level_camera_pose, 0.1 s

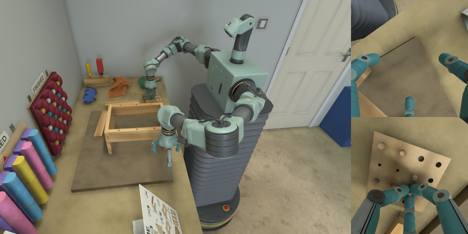R -135 853 1290, 0 100 1, 16 1 -99, 3, tips 0 -9 146, 9 5 146, -9 5 146. L 6 736 629, 0 100 0, 16 0 -99, 108, tips 0 62 147, 53 -32 147, -54 -31 147. Base. Camera 900, 4 63 78, 100 -6 0
R466713573500600501516501401003t500500500i500500500m500500500 L501684407500600500516500401108t500500500i500500500m500500500 B500500500

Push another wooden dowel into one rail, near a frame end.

R466712573500600501516501401000t500511494i486492491m514492491 Lm500499500
